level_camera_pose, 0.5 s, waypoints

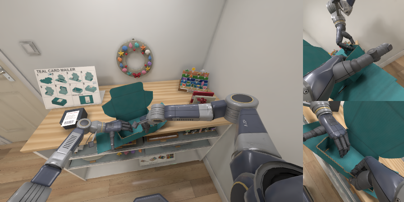R -34 562 357, 4 99 -15, -51 15 84, 0, tips 16 37 124, 21 49 125, 4 48 125, -12 46 121, -28 92 108. L -170 613 367, 45 88 15, -86 47 -18, 59, tips 123 -19 41, 22 -95 125, 10 -91 126, -13 -91 122, -31 -87 110. Base. Camera 1429, 0 67 74, 100 0 0
R491640339504599485449515584000t500500500i500500500m500500500r500500500l500500500 L457653342545588515414547482059t500500500i500500500m500500500r500500500l500500500 B500500500

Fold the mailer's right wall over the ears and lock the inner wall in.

R490640336501599484462516591000t505538478i497476487m502490494r501496498l500498501 L458654342543589515414546477057i499500500m501504500r501500500l500499500
